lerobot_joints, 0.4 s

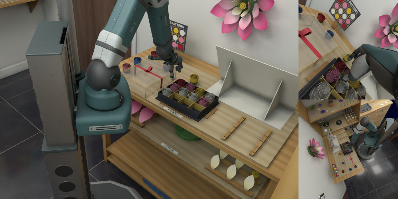R joints -44 30 129 -25 -7, 420 360 126, 16 6 -98, 64 75 15, 36, tips 15 12 124, 15 82 125, 6 44 74. Torso joints 636. Base. Camera 67 -822 859, 15 79 -59, 99 -15 5
{"j1.pos": -43.7, "j2.pos": 30.4, "j3.pos": 128.6, "j4.pos": -24.9, "j5.pos": -6.9, "grip.pos": 37, "thumb_x.pos": 14.9, "thumb_y.pos": 12.0, "thumb_z.pos": 124.1, "index_x.pos": 14.6, "index_y.pos": 81.6, "index_z.pos": 125.0, "middle_x.pos": 6.3, "middle_y.pos": 43.7, "middle_z.pos": 74.2, "t1.pos": 635.7, "forward.pos": 0.0, "left.pos": 0.0, "turn_left.pos": 0.0}

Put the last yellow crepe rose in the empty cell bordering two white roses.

{"j1.pos": -41.4, "j2.pos": 35.7, "j3.pos": 120.2, "j4.pos": -22.4, "j5.pos": 9.8, "grip.pos": 37, "thumb_x.pos": 15.0, "thumb_y.pos": 11.6, "thumb_z.pos": 124.1, "index_x.pos": 14.6, "index_y.pos": 81.8, "index_z.pos": 125.0, "middle_x.pos": 6.3, "middle_y.pos": 43.8, "middle_z.pos": 74.3, "t1.pos": 635.7, "forward.pos": 0.0, "left.pos": 0.0, "turn_left.pos": 0.0}
